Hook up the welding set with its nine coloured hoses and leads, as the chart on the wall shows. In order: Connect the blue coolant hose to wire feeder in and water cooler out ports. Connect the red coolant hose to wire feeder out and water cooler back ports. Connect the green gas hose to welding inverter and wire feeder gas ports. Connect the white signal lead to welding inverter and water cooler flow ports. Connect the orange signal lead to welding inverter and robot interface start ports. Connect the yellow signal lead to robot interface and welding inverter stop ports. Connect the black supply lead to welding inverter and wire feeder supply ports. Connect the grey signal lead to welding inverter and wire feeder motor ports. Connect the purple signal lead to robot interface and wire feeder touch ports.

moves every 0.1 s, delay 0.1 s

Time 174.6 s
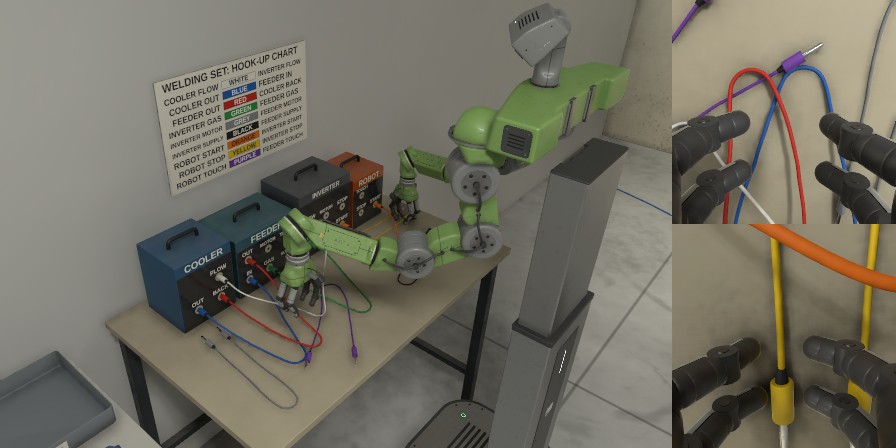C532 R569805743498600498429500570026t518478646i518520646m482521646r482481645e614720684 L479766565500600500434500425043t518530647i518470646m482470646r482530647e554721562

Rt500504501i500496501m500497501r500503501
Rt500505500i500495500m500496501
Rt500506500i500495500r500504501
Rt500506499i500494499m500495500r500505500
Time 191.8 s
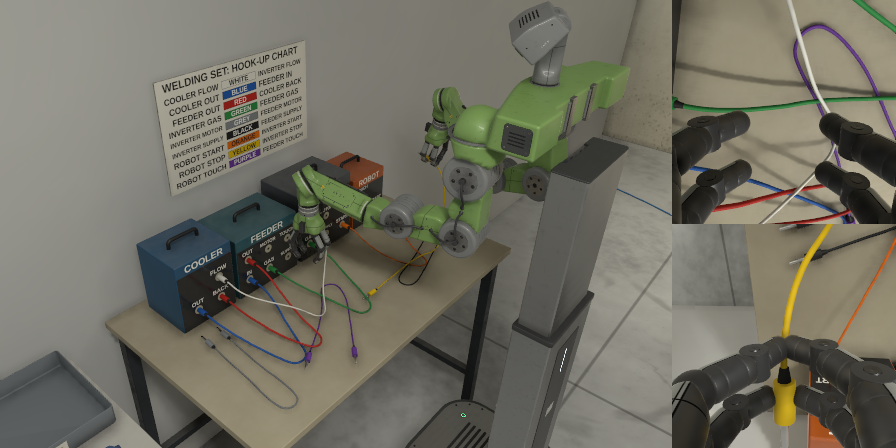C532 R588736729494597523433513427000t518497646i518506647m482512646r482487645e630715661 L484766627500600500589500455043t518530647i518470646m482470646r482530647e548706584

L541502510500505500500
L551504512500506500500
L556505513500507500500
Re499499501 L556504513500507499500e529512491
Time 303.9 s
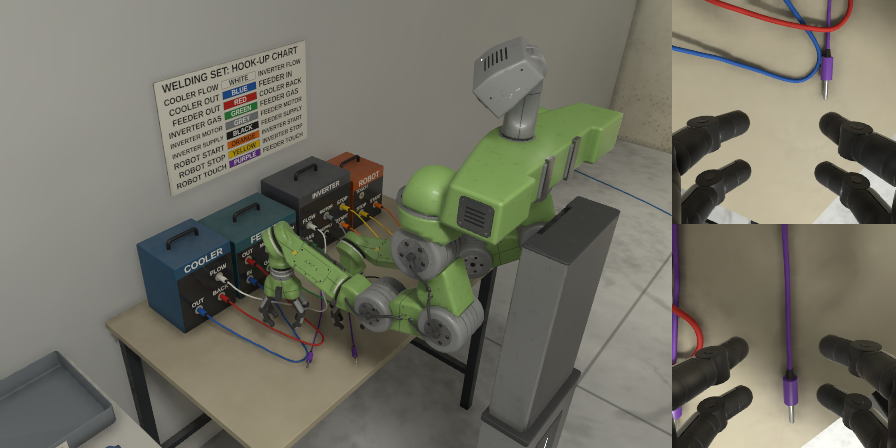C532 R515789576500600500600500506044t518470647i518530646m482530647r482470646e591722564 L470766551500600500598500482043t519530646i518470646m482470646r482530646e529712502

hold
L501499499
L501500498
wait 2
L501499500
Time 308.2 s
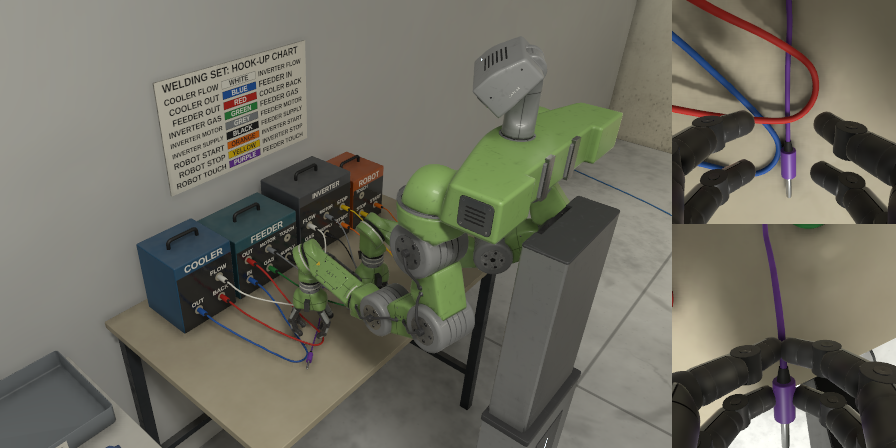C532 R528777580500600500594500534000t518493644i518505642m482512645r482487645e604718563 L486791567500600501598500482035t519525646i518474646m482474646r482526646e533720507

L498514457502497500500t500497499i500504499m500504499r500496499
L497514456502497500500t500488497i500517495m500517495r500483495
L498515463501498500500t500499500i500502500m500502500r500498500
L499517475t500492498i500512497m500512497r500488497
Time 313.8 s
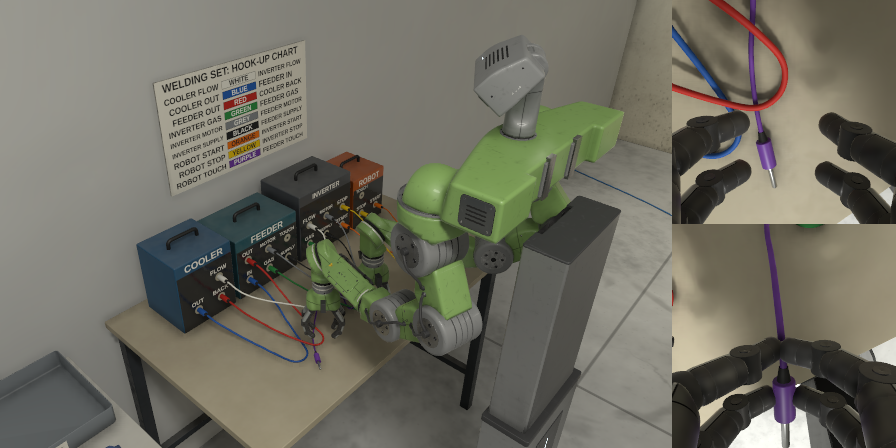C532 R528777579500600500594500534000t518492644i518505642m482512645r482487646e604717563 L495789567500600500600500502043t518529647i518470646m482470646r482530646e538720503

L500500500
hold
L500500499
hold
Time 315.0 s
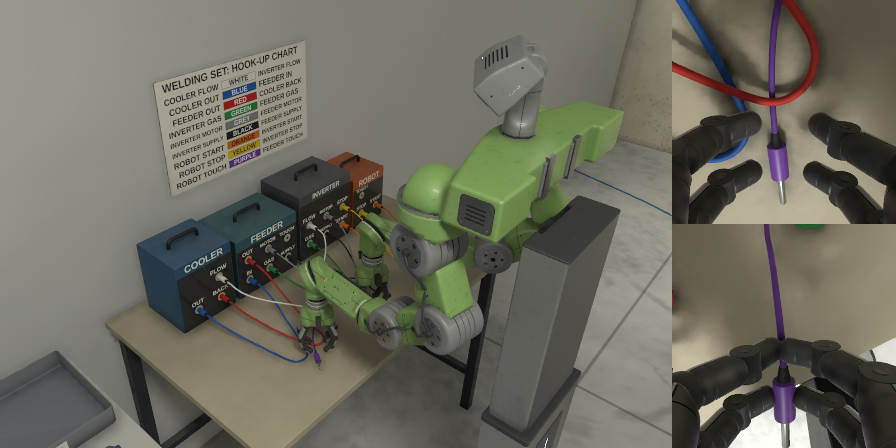C532 R528777579500600500594500534000t518492644i518505642m482512645r482487646e604717563 L491799562500600503599499512027t518522647i518478646m482478646r482521646e538723500

L500516498t500498500i500501500m500501500r500499500
L501509499t500494498i500507498m500507498r500493498
L501503500t500501501i500497502m500497502r500504502
Lt500499501i500500501m500499502r500501502
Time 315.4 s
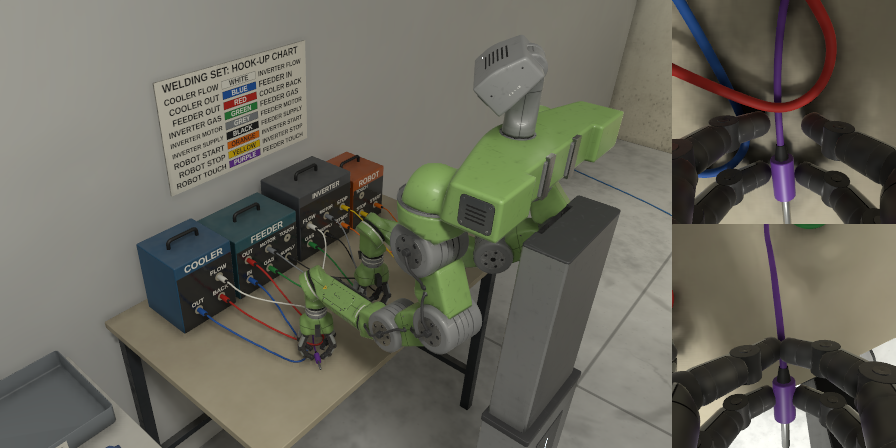C532 R528777580500600500594500534000t518492644i518505642m482512645r482487646e604717563 L490805561500600504599500513017t518517646i518484645m482484645r482515645e538725500

Lt500498501i500502501m500501502r500499502
Lt500496500i500504500m500502501r500498501
Lt500495500i500504500m500497501r500502501
Lt500495500i500504500
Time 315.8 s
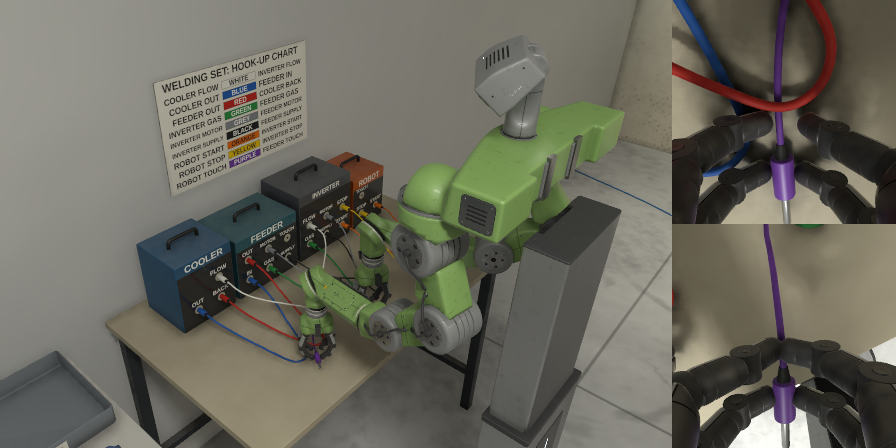C532 R529777579500600500594500534000t518493644i518504642m482512645r482487646e604717563 L490804561500600503599500513013t518515646i518486646m482485646r482515646e538725501

Rt500521487m500462476 L501503499t500495500i500504500
Lt500495500i500504500
Lt500495500i500504500
Lt500495500i500505500
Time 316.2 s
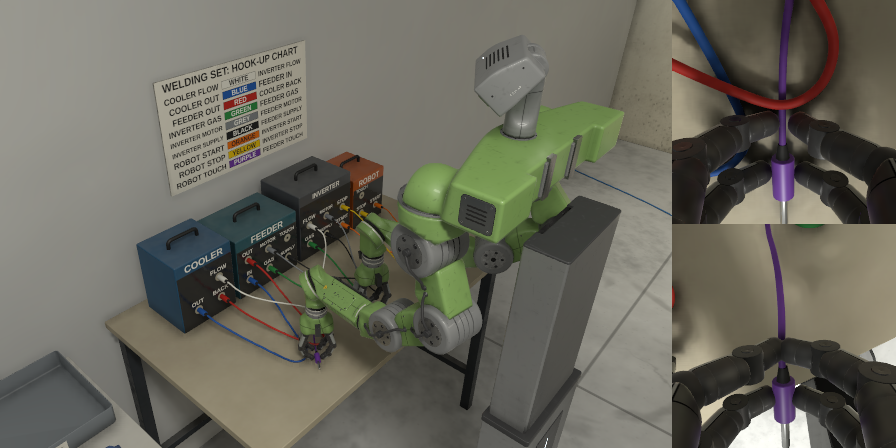C532 R529777579500600500594500534000t518494644i518504642m482512645r482487646e604717563 L490805561500600503599500513003t518509647i518489646m482484646r482515646e538725501

Lt500495500i500505500
Lt500494500i500506500
hold
Lt500492497i500511496m500508498r500492498
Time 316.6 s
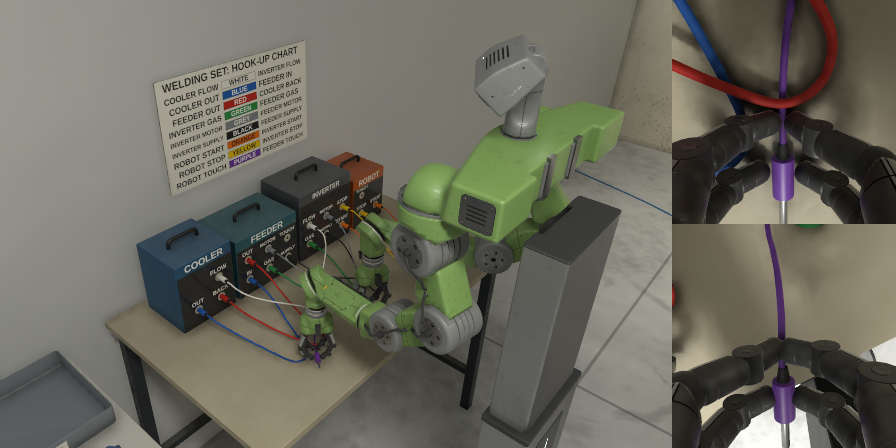C532 R529777579500600500594500534000t518494644i518504642m482512645r482487646e604717563 L490804561499600504599500513001t518507648i518490648m482483646r482516646e538725500

Lt500481489i500527485m500525489r500475489
Lt500471481i500540473m500537479r500463479
Lt500469479i500542469m500538476r500462476
Lm500537477r500463476
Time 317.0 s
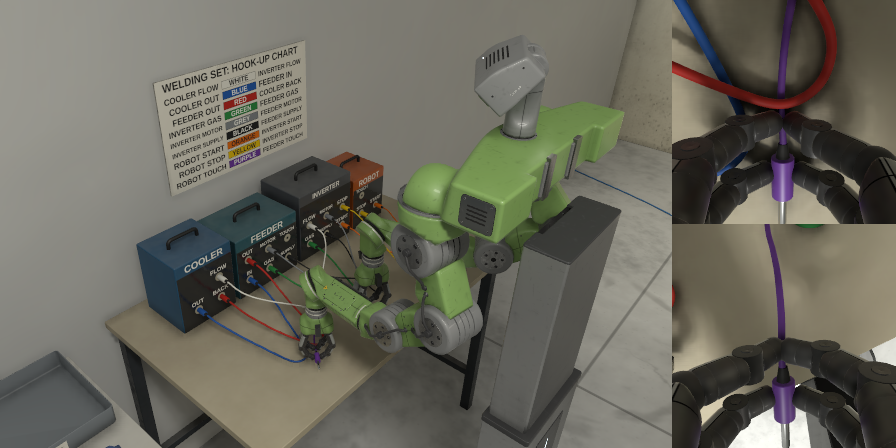C532 R529777579500600500594500534000t518494644i518504642m482512645r482487646e604717563 L490804561499600504599500513000t518506647i518492647m482487645r482512645e538725500

Li500540471
hold
hold
L501494498498500500500
L501485496497500500500
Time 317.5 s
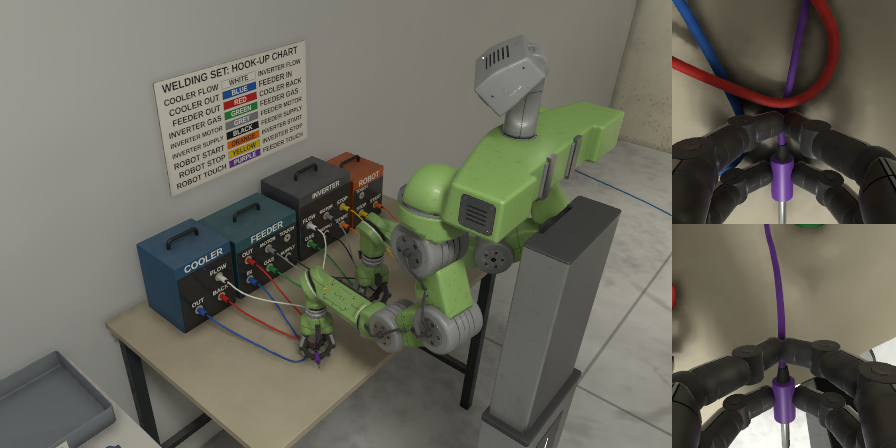C532 R529777579500600500594500534000t518494644i518504642m482512645r482487646e604717563 L490804561500600504599500513000t518505647i518493647m482487645r482512645e538725500

L501475495497500500500
L503469492497501499500
L503465489
L503464486499500500500
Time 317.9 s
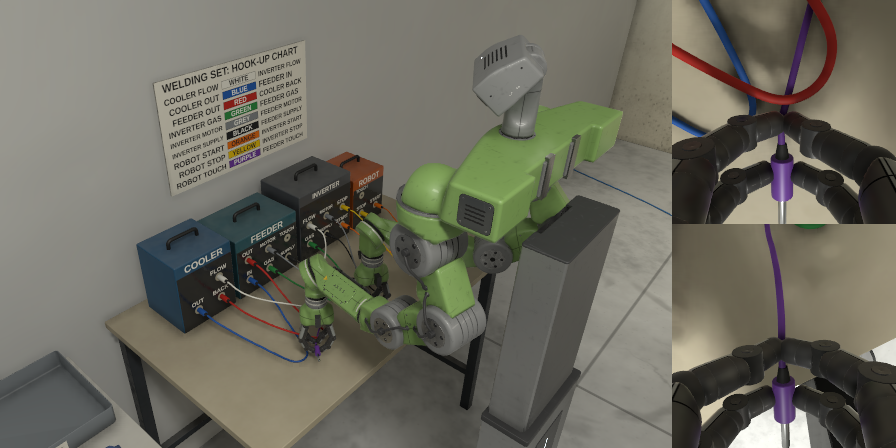C532 R528777580500600500594500534000t518494644i518504642m482512645r482487646e604717563 L491794559500600500599500512000t518505647i518493647m482487645r482512645e539722499

L503471488
L502480492
L501490496
Rr500539475
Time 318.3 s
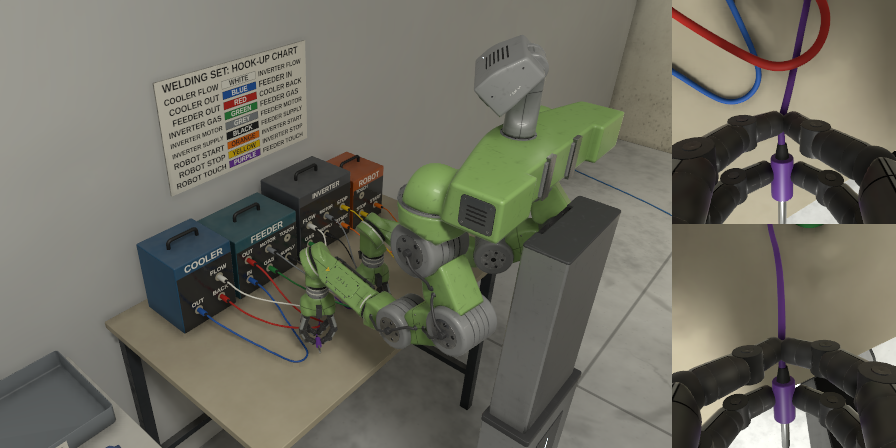C532 R529777579500600500594500534000t518494644i518504642m482512645r482487646e604717563 L491783554500600500599500512000t518505647i518493647m482487645r482512645e541718496

hold
hold
hold
hold
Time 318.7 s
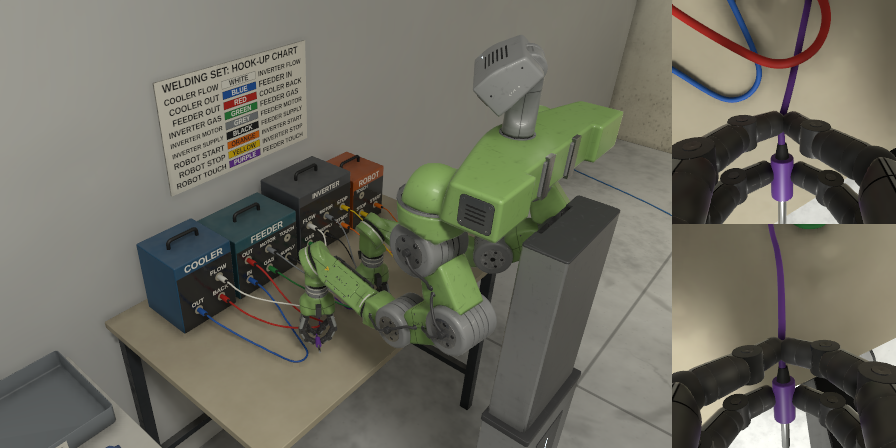C532 R528777580500600500594500534000t518494644i518504642m482512645r482487646e604717563 L491783554500600499599500512000t518505647i518493647m482487645r482512645e541718496

L501498499
L502498499
hold
hold
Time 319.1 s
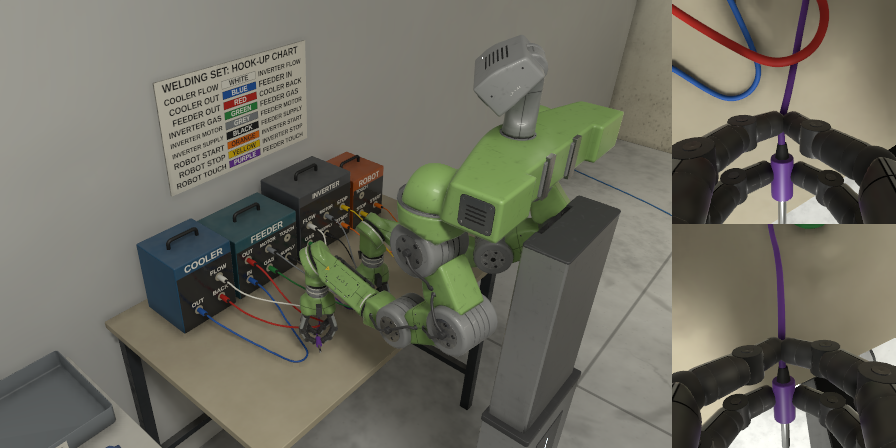C532 R528777579500600500594500534000t518494644i518504642m482512645r482487646e604717563 L492782554500600499599500512000t518505647i518493647m482487645r482512645e541717496

hold
B496500500
B485500500
B470500500
B456500500
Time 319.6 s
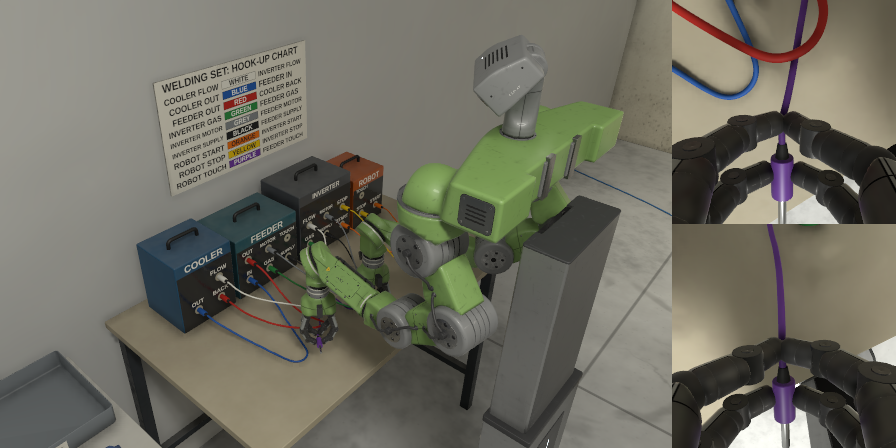C532 R529777579501600500594500534000t518494644i518504642m482512645r482487646e606717561 L493783553500600499599500512000t518505647i518493647m482487645r482512645e543717494

B448500501
B445500501
B449500500
B458500500
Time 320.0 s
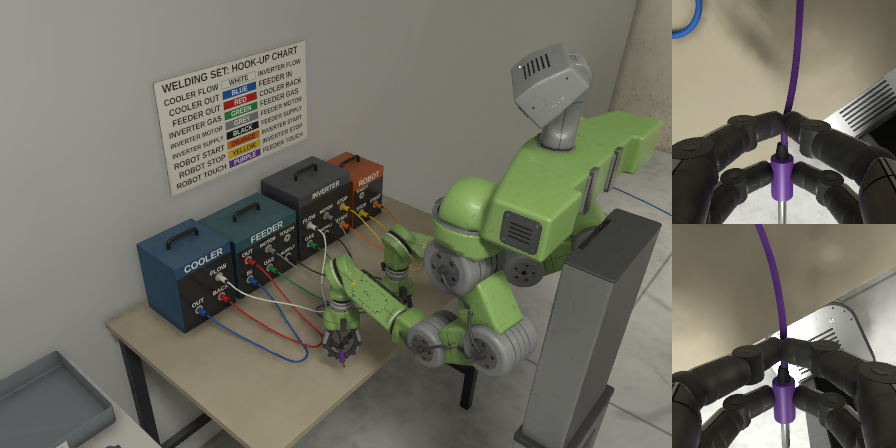C532 R547776563500600500594500534000t518494644i518504642m482512645r482487646e622717547 L510782538500600499599500512000t518505647i518493647m482487645r482512645e559717479

B472500500
B488500500
hold
hold
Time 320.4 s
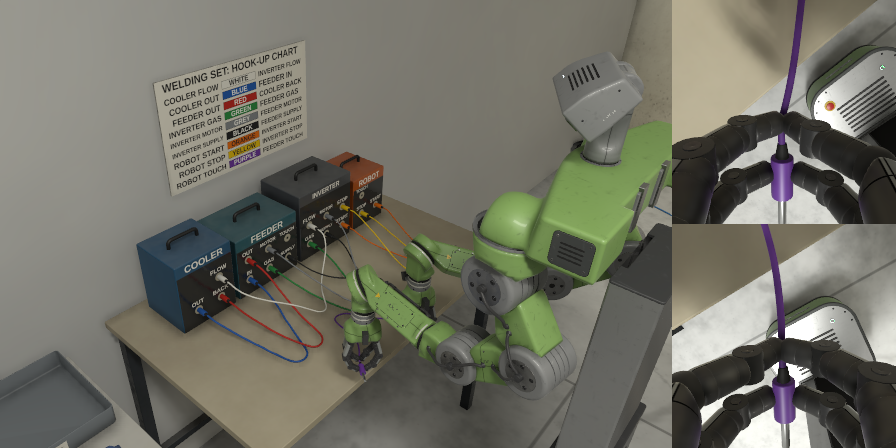C532 R557776554500600501594500534000t518494644i518504642m482512645r482487646e630717539 L520782529500600500599501512000t518505647i518493647m482487645r482512645e568717471

hold
hold
hold
hold
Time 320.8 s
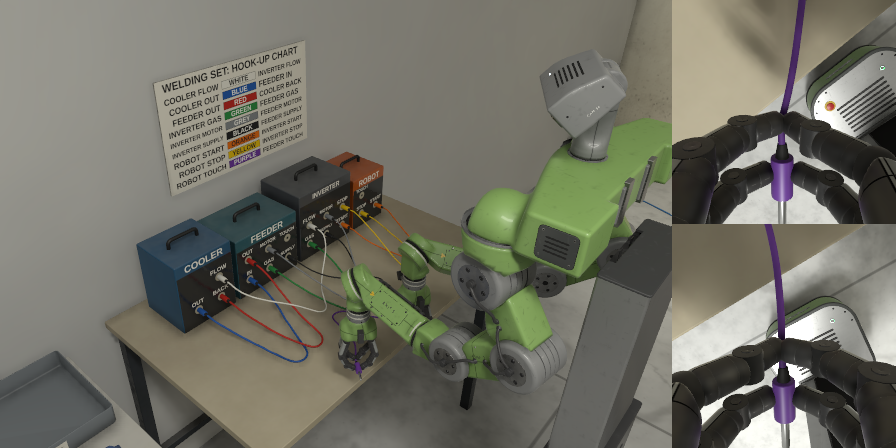C532 R554777556500600500594500534000t518494644i518504642m482512645r482487646e630717539 L518783531500600499599500512000t518505647i518493647m482487645r482512645e568717471

hold
hold
hold
hold
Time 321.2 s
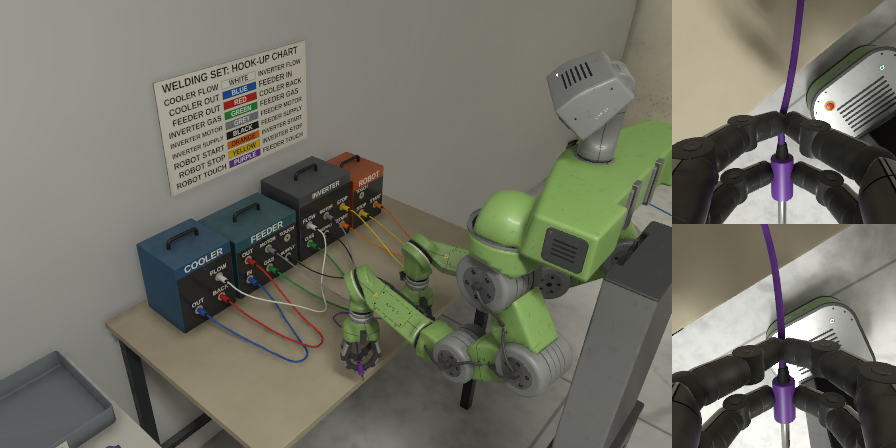C532 R556777555500600500594500534000t519494644i518504642m482512645r482487646e631717539 L519782530500600499599500512000t518505647i518493647m482487645r482512645e568717471

hold
hold
hold
hold
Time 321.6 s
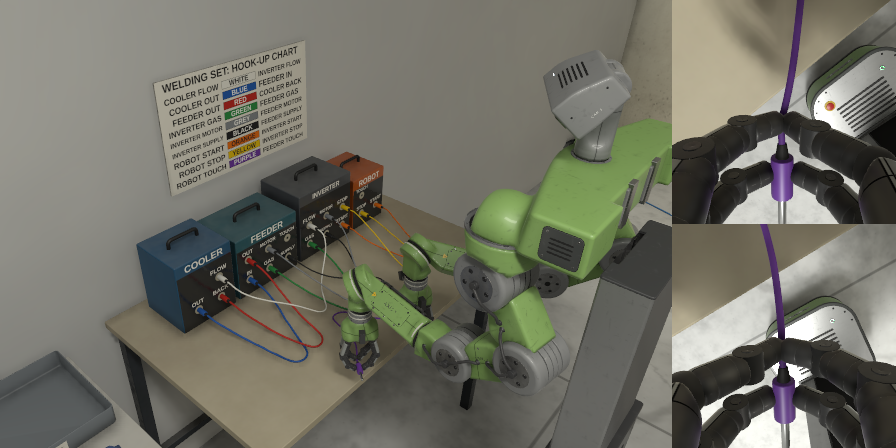C532 R555777555500600500594500534000t519494644i518504642m482512645r482487646e631717539 L519782530500600499599500512000t518505647i518493647m482487645r482512645e568717471

hold
L495490501500507500500
R501499501500501500500 L489479502500516500500
R500493508500507500500 L483469503501524500500
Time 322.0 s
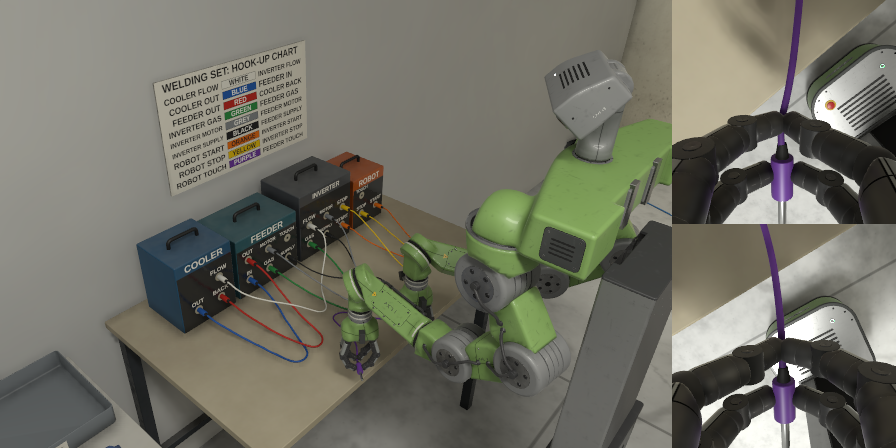C532 R555777555500600500594500534000t519494644i518504642m482512645r482487646e630717539 L518781530500600499600500508000t518505647i518493647m482487645r482512645e568717472

R500486518500514500500 L480463503500530500500
R499479528500522500500 L479462503500534500500
R499475535500528500500e487497509 L481466502500536500500
R499473538500532500500 L483471501500536500500
